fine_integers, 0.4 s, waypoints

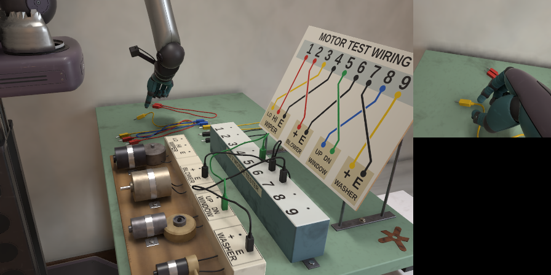R 346 217 72, -36 13 -92, 34 94 0, 5, tips 15 32 124, 16 61 125, 6 44 74, -10 40 66, -21 39 60. Base. Camera 148 -930 489, 30 85 -43, 94 -33 0
34607,21708,7162,-4728,-27121,-1007,547,1535,3185,12424,1561,6106,12533,614,4359,7416,-967,4025,6596,-2138,3915,5950,0,0,0

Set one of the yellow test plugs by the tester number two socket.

39312,16934,6001,2302,-27966,383,593,1515,3191,12456,1515,6221,12522,615,4361,7494,-1017,4024,6633,-2135,3917,5945,3,11,3
